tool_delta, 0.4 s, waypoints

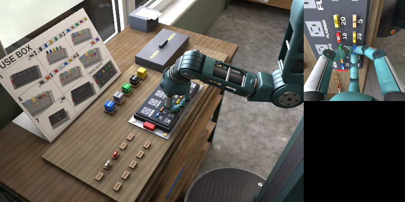R 68 695 658, -1 100 0, 51 1 -86, 5, tips 0 -11 152, 10 6 152, -9 5 152. Base. Camera 756, -1 71 70, 100 1 0

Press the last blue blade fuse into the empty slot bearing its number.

R476506481500500500506t500497499i503501499m498501499 B500500500
